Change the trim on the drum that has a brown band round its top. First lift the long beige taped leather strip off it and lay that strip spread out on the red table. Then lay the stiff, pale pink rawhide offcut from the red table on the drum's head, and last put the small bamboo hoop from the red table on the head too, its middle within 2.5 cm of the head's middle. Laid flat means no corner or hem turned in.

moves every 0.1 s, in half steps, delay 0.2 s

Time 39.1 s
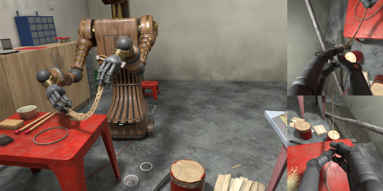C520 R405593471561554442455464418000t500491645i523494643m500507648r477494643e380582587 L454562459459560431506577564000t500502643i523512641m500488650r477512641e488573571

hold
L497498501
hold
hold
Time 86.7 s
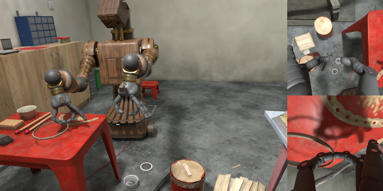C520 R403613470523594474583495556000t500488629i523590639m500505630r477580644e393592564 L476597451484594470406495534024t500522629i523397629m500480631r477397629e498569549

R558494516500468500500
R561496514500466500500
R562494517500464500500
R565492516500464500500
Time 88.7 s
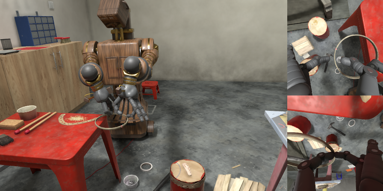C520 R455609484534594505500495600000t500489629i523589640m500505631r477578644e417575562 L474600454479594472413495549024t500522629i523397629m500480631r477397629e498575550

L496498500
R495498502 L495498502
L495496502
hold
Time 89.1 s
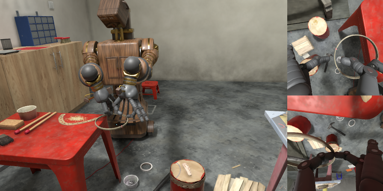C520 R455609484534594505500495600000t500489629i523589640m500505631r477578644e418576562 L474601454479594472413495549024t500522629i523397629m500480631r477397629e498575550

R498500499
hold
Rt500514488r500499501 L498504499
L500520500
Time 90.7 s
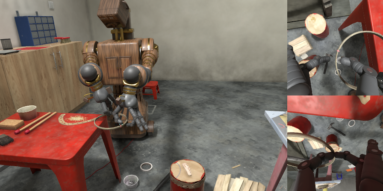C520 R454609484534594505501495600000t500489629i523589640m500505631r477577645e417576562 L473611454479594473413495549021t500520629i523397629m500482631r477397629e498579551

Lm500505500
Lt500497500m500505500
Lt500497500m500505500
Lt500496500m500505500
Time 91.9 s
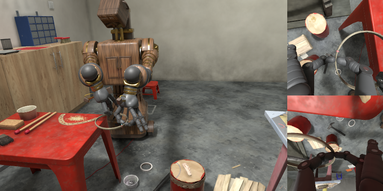C520 R455609484534594505500495600000t500488629i523589640m500505631r477577645e417576562 L474612454479594473413495549000t500512629i523402633m500494630r477402633e498580552

Li500507505r500507505
Lm500522483
hold
L504498502i500504502r500503502
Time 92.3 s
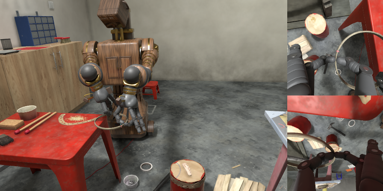C520 R454609484534594505500495600000t500489629i523589640m500505631r477577645e417576562 L473611454479594473413495549000t500512629i523409639m500494631r477409639e498579551

Rt500509493m500489493
Rt500501500m500499500 Li500504503r500503502
R500498500t500499500m500501500 Li500505503
R499498502t500497500m500503500
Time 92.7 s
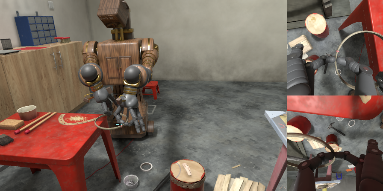C520 R454609483534594505500495600000t500488629i523589640m500505631r477577645e417576562 L473611454479594473413495549000t500512629i523414641m500494631r477412641e498580551

R500498500t500495500m500505500 L500498500i500499499
R503500499t500492500i500503498m500509500r500506497 L501500498i500499499
Rt500490500i500507495m500510500r500514492 Li500500499r500499499
Rt500491500i500510492r500514492 L502498501
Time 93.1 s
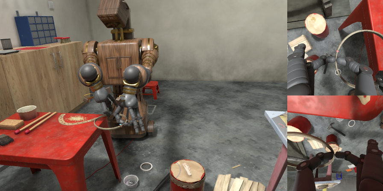C520 R454609484534594505500495600006t500485629i523589640m500508631r477577645e417576562 L473611454479594473413495549000t500512629i523417643m500494631r477414642e498580551

Ri500509493r500514492 Li500503502r500500499
Rt500499500i500507494r500511492 Li500505502r500503501
Rt500502500i500507494r500510492 Lr500504502
Ri500504496 Li500502501r500506503
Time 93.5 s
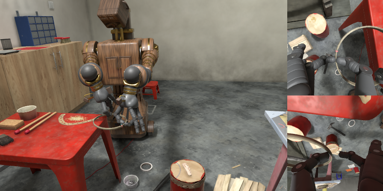C520 R454609484534594505500495600023t500476629i523596635m500517631r477594636e417576562 L473611454479594473413495549000t500511629i523418643m500494630r477414641e498580551

R497492501t500503500i500504496r500502498 Li500501500r500506503
R497474501i500504496
R499460502i500504496 L498498499
R501458503t500503499i500504496r500504497 L502498501
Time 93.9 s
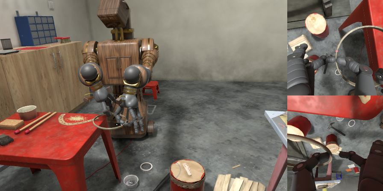C520 R454608483534594505500495600022t500478629i523598633m500517631r477596635e417576562 L473611454479594473413495549000t500511629i523422645m500494630r477420644e498580551

R499466502r500505496 L500498500
Rt500503499
Rr500504496
R498498499t500501500i500504496r500504496
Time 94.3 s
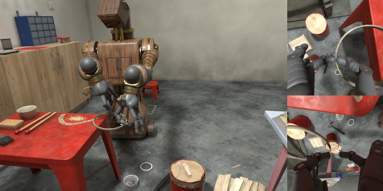C520 R455600484534594505500495600020t500480629i523598633m500517631r477598633e417571561 L474611454479594473413495549000t500511629i523423645m500494630r477421645e498580552

hold
L497498501
L499498502
Ri500504496
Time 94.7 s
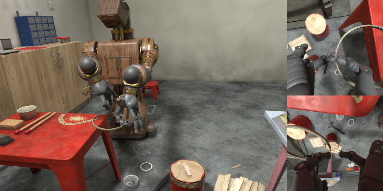C520 R454600484534594505500495600019t500481629i523598633m500517631r477599633e417571561 L473611454479594473413495549000t500511629i523423645m500494630r477421645e498579551

R503498503 L501498503
R506498502 L504498502
hold
hold
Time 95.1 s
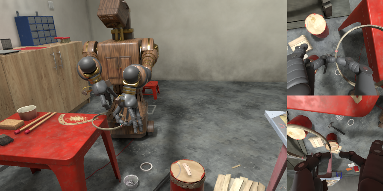C520 R454600484534594505500495600019t500481629i523598634m500517631r477599633e417571561 L473611454479594473413495549000t500511629i523423645m500494630r477421645e498579551

Ri500504496
L504500502
R488498497498504499500 L516510504498498499500
R471496497496510500500 L529522508498494499500
R451496493491518501500 L547538513501490498500
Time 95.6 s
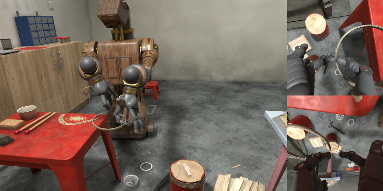C520 R455600484534594505500495600019t500481629i523597634m500517631r477599633e417571561 L473611454479594473413495549000t500511629i523423645m500494630r477421645e498580551

R437496491489522500500i500504497 L562550517499486497500
R431494489489526500500 L574558520499484497500
R428494485488530502500 L580564520499482497500
R426492485488530504500i500504496 L582564521499482497500
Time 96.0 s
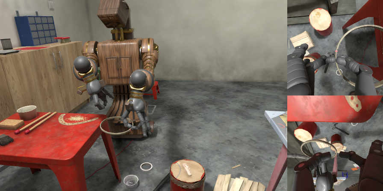C520 R445599482534594495512501599019t500481629i523597634m500517631r477599633e414580562 L483619456483594471410496542000t500511629i523423645m500494630r477421645e502591555

R422494485488530504500 L581566523499482497500
R417494487488530504500i500504497 L584564522499482497500
R411492489487530505500 L584566522499482497500
R408492492489528506500 L582564521499482497500
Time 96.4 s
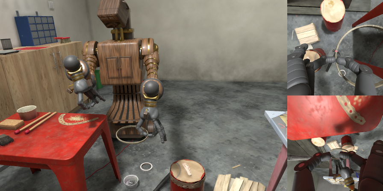C520 R429598478530593479534510594019t500481629i523599632m500517631r477599633e407588564 L501634461488594468405498530000t500511629i523423645m500494630r477421645e512605561

R406494496490526504500i500501499 L582566521500482496500
R414496499492522503500 L582564521500482496500
R426496502494516504500 L582566521499482497500
R445496501497510503500 L584564522499482497500
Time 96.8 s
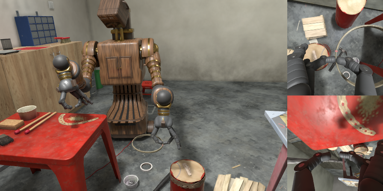C520 R408596476521591465553520583019t500481629i523603629m500517631r477599633e398594565 L520648465495594466401501516000t500511629i523423645m500494630r477421645e522614568

R462494502497508503500 L583564524499482497500
R480498501 L582564521500482496500
R491500501 L581566518500482496500
L581564518499482497500
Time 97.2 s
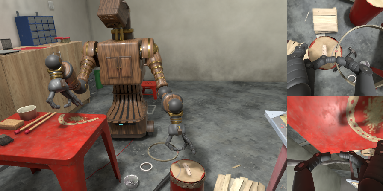C520 R396596477515591460559524577019t500481629i523602629m500517631r477599633e391597567 L539663471502594466400503502000t500511629i523423645m500494630r477421645e532619576

L580564520499482497500
L576560521500482496500
R500500500 L568552519501484498500
R500500500 L552538515501490498500
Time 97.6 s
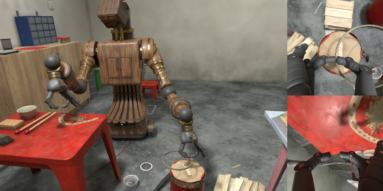C520 R395596477515591460560524576019t500481629i523602629m500517631r477599633e391597567 L557677474509594466401505489000t500511629i523423645m500494630r477421645e539620579

R502500501 L537524511499492497500
L519512506
hold
R500498500
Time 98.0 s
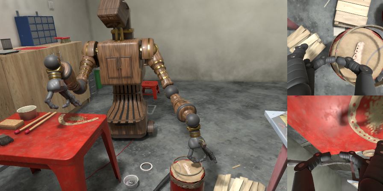C520 R395596476515591460560524576019t500481629i523602629m500517631r477599633e391597567 L568686478513594467402507480000t500511629i523423645m500494630r477421645e543619580

hold
R500498500
R503500499
L501502503
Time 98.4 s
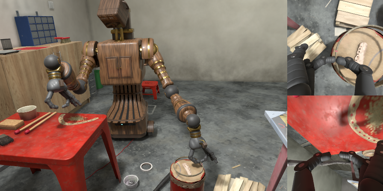C520 R394596477515591460560524576019t500481629i523602629m500517631r477599633e391597567 L569687478514593467402507480000t500511629i523423645m500494630r477421645e543619580

L498510504
L498518506502500501500
L500520506
L500520506
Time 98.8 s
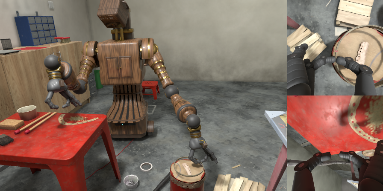C520 R395596476515591460560524577019t500481629i523602629m500517631r477599633e391597567 L569688478514594467402507479000t500511629i523423645m500494630r477421645e543619580

L498520506
L497514503
hold
L500500500
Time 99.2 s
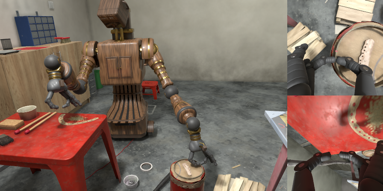C520 R395596476515591460560524577019t500481629i523602629m500517631r477599633e391597567 L569693480513594468402507479000t500511629i523423645m500494630r477421645e542619580

hold
L501498503
R500498500 L500496500
Lt500492495m500513491
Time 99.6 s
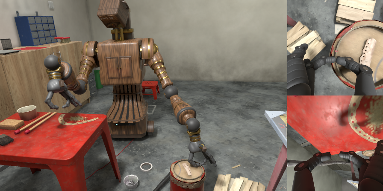C520 R395596476515591460560524577019t500481629i523602629m500517631r477599633e391597567 L569694480513594468402507479000t500511629i523423645m500494630r477421645e542619580

R498498499 Lt500499500m500502500
R497498501 Lt500501500m500499500
Lt500503500m500497500
Lt500504499m500497499
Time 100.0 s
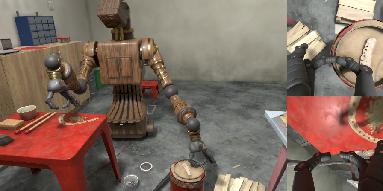C520 R395596476515591460560524577019t500481629i523602629m500517631r477599633e391597567 L569694480513594468402507479000t500511629i523423645m500494631r477421645e542619580

Lt500508500i500494497m500491499r500494497
L501500503t500506500i500485492r500486492
R502498501 L503500503t500502500i500485492m500494500r500482489
Li500483489r500485490
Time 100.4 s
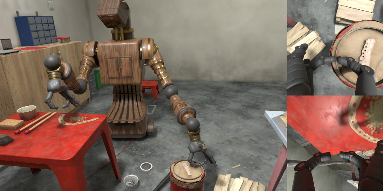C520 R394596476515591460560524576019t500481629i523602629m500517631r477599633e391597567 L569693480513594468402507479008t500516629i523422645m500490630r477421645e542619579

L500498500i500488491r500489492
Li500491493r500493494
Li500494496
L500500500r500497498
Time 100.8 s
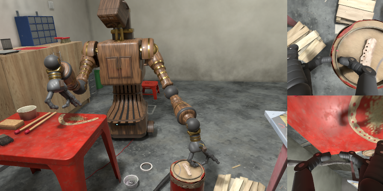C520 R394596476515591460560524576019t500481629i523602629m500517631r477599633e391597567 L569694480513594468402507479016t500518629i523403634m500484630r477402633e542619580

R503500499 L502500501
L502490501
L502474501i500499499
L499458502t500508500i500498498m500492500
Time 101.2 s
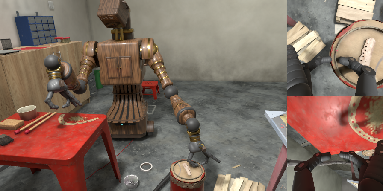C520 R395596476515591460560524577019t500481629i523602629m500517631r477599633e391597567 L569694480513594468402507479016t500518629i523398630m500484630r477398629e542619580

L498450504t500516501m500484501
L496444509499504502500t500519506m500479508
L492434518497506501500t500515507
L490428528497508501500
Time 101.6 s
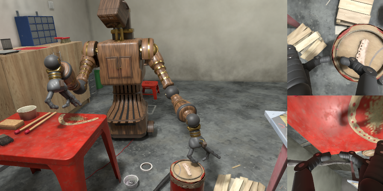C520 R395596476515591460560524577019t500481629i523602629m500517631r477599633e391597567 L569686480514594468402507479027t500523629i523399631m500478631r477397629e544620582

L489426537497510503500
R500498500 L490434530497510501500t500502501
R498500499 L489452521497508501500
L491472511
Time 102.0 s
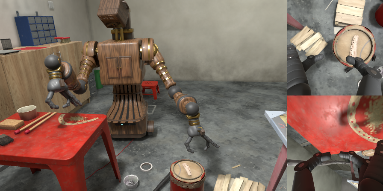C520 R395596477515591460560524577019t500481629i523602629m500517631r477599633e391597567 L567671486511593465401506484057t500537635i523399631m500463638r477397629e551624592

R497498501 L496488505t500501500
hold
R500500500
L502498501
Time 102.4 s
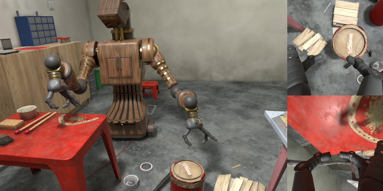C520 R395596477515591460560524576019t500481629i523602629m500517631r477599633e391597567 L565664489509593463401505488059t500538636i523399631m500462638r477397629e555624595

hold
R503498499 L502500501
R502498501 L502500501
hold
